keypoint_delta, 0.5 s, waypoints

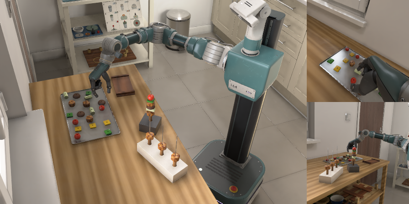R -218 956 1238, 20 94 -29, -84 1 -54, 29, tips 15 16 125, 15 77 125, 6 43 74, -10 40 66, -21 39 59. Base. Camera 1820, 1 63 78, 100 -2 0

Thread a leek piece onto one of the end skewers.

R424555589506500507501501499t500500500i500500500m500500500r500500500l500500500
